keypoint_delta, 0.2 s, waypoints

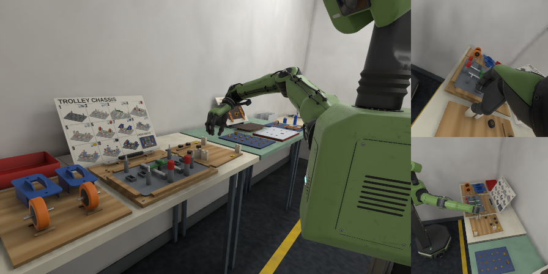R 59 237 971, -13 98 -15, -74 -20 -65, 35, tips 15 21 125, 24 71 125, 6 72 125, -10 40 66. Base. Camera 383, 2 26 97, 100 -6 0

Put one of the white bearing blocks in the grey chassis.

R530500539497499499503501505t500499500m500499500r500500500 B500500500
